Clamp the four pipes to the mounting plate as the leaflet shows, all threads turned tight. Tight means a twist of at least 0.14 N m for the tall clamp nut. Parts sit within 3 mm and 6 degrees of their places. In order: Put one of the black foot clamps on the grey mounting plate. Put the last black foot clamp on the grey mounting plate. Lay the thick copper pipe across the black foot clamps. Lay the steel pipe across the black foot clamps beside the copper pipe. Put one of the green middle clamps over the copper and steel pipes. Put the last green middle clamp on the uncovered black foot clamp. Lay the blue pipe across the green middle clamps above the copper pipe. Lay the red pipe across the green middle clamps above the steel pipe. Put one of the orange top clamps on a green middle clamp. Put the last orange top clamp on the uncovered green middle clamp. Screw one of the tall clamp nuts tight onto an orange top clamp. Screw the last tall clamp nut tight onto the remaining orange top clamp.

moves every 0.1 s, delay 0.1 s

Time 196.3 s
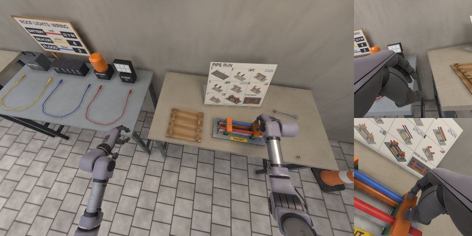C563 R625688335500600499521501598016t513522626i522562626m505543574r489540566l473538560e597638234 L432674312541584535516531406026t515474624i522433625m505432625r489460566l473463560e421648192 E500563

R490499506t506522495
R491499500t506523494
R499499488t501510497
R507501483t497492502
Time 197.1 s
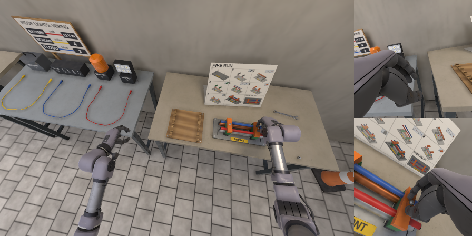C563 R626687328500600501521499598010t515530625i522566627m505543574r489540566l473538560e601639226 L432674312541584535516531406026t515474624i522433625m505432625r489460566l473463560e421649191 E500563

R509502490t500500499
R513502493t500501500i499491498
R514502494i499488497
R506501503i499487497
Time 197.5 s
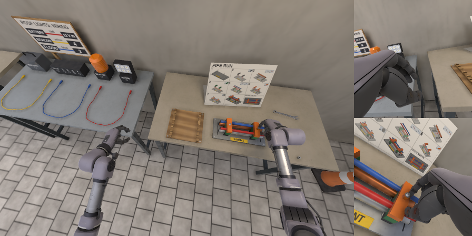C563 R630688326500600500521500598008t515530625i522563626m505543574r489540566l473538560e604637223 L432674312541584535516531406026t515474624i522433625m505432625r489460566l473463560e421649192 E500563

R499500514t500501500i499496499
R496499516i500502501
Ri500504501
hold
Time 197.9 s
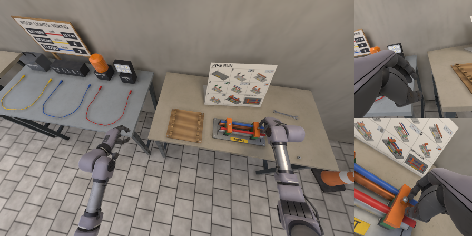C563 R630688330500600500521500598006t515530625i522561625m505543574r489540566l473538560e602637228 L432674312541584535516531406026t515474624i522433625m505432625r489460566l473463560e421649191 E500563

hold
R499500501500496500500
R499500501500491500500
R499500501500486500500
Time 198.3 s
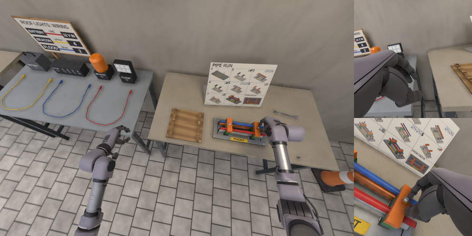C563 R629688330500600500517500598007t515530625i522562626m505543574r489540566l473538560e602637228 L432674312541584535516531406026t515474624i522433625m505432625r489460566l473463560e421649192 E500563

R498500501500483500500
R497500501500481500500
R497500501500481500500
R497500501500482500500
